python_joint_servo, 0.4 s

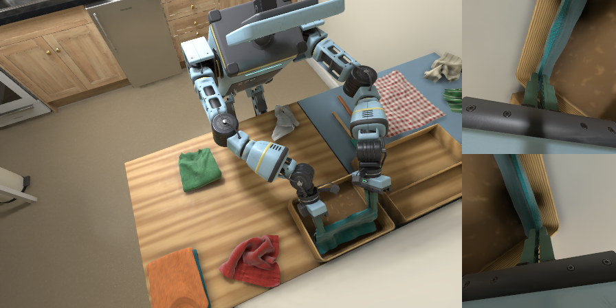R joints 122 7 -92 45 59 -49 -36, 825 -79 900, 74 8 -67, 67 -9 74, 4. L joints 121 15 -91 51 62 -48 -38, 826 135 898, 73 -10 -68, -68 -13 -72, 6. Torso joints 325. Base. Camera 847 -376 1704, -45 13 -88, 36 93 -5
right.servo_j([2.123, 0.124, -1.610, 0.794, 1.035, -0.852, -0.625])
right.gripper.move(0.004)
left.servo_j([2.114, 0.262, -1.588, 0.882, 1.084, -0.830, -0.669])
left.gripper.move(0.006)
torso.move(0.325)
base.move(0.000, 0.000, 0.000)

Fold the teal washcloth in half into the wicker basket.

right.servo_j([2.107, 0.130, -1.553, 0.796, 1.210, -1.023, -0.768])
right.gripper.move(0.000)
left.servo_j([2.104, 0.276, -1.558, 0.893, 1.266, -0.991, -0.805])
left.gripper.move(0.007)
